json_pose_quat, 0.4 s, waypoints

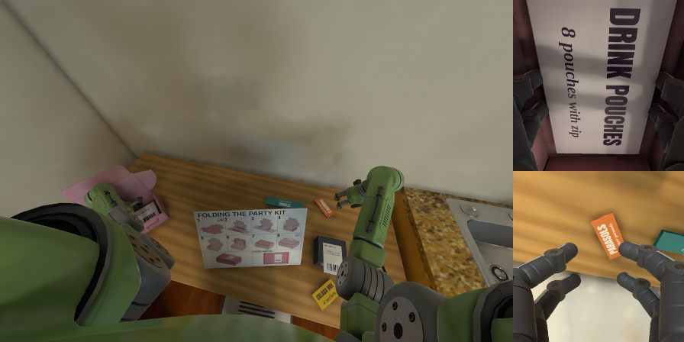R 498 -320 173, 17 4 -98, -22 98 0, 40, tips 19 -28 147, 18 28 147, -18 28 147, -18 -28 146. L 318 653 19, 0 0 -100, -67 -74 0, 109, tips 19 63 148, 18 -62 147, -18 -62 148, -18 63 147. Base. Camera 106 14 858, 59 9 -80, 16 -99 0
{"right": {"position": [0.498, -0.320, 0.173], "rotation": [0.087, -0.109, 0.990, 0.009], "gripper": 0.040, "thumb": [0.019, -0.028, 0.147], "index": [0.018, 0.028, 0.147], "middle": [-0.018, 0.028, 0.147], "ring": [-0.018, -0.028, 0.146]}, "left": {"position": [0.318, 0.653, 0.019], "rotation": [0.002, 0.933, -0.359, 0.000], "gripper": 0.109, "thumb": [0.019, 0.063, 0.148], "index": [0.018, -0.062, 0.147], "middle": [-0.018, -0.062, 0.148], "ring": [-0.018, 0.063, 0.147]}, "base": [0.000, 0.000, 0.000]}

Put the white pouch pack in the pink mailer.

{"right": {"index": [0.018, 0.029, 0.147]}, "left": {"rotation": [0.001, 0.934, -0.358, 0.000], "gripper": 0.111, "thumb": [0.019, 0.065, 0.148], "index": [0.018, -0.063, 0.147], "middle": [-0.018, -0.063, 0.148], "ring": [-0.018, 0.065, 0.147]}}
